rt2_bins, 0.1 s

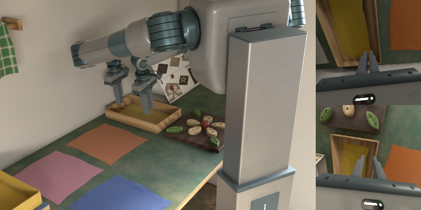R 538 116 105, 9 -15 -98, -49 85 -18, 30. L 716 199 93, 5 -9 -99, -50 86 -10, 7. Base. Camera -957 734 890, 83 -37 -43, -42 -91 -2

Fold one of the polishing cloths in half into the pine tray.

0 128 128 128 128 128 128 195 130 122 121 132 130 129 254 128 128 128
